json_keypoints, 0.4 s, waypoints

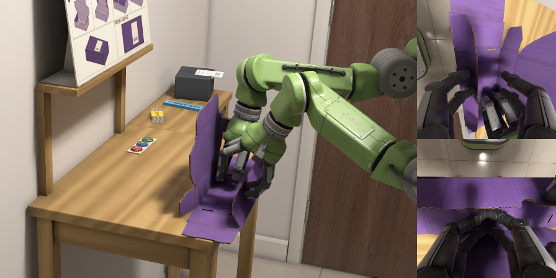R 486 -44 839, 17 9 -98, -3 100 9, 0, tips 19 -4 144, 18 7 145, -18 7 148, -18 -7 147. L 450 51 881, 48 -10 -87, 88 1 48, 54, tips 18 33 147, 18 -37 147, -18 -31 146, -18 33 147. Base. Camera 188 1383 1498, 22 -90 -36, -96 -26 6
{"right": {"points": [465.6, -54.9, 956.9, 486.0, -53.8, 838.2, 485.4, -33.8, 840.0], "thumb": [18.6, -3.5, 144.1], "index": [18.4, 6.9, 145.1], "middle": [-18.4, 6.8, 147.5], "ring": [-18.4, -6.8, 147.3]}, "left": {"points": [392.0, 62.2, 985.5, 482.1, 50.9, 898.8, 417.6, 50.1, 863.2], "thumb": [18.5, 32.8, 146.5], "index": [18.4, -36.9, 146.9], "middle": [-18.4, -31.3, 146.0], "ring": [-18.4, 33.5, 146.6]}, "base": [0.0, 0.0, 0.000]}

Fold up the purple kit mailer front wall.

{"right": {"points": [460.9, -54.8, 938.1, 481.3, -54.0, 819.4, 480.7, -34.1, 821.1], "thumb": [18.6, 0.6, 142.1], "index": [18.4, -4.0, 140.1], "middle": [-18.4, -9.2, 139.5], "ring": [-18.4, 9.2, 139.3]}, "left": {"points": [397.0, 61.8, 983.8, 477.2, 51.0, 891.3, 430.6, 50.4, 866.2], "thumb": [18.5, 32.5, 146.5], "index": [18.4, -25.9, 144.9], "middle": [-18.4, -32.3, 146.3], "ring": [-18.4, 34.4, 146.5]}, "base": [-0.2, -0.4, 0.000]}
